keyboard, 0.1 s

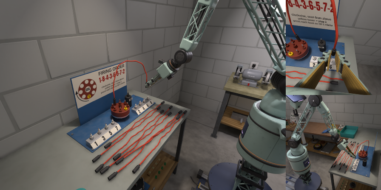R 56 456 1035, -57 72 39, 59 2 81, 15. Base. Camera 661, 1 47 88, 100 -2 0

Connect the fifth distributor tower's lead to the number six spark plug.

> a4 f16 w2 x15
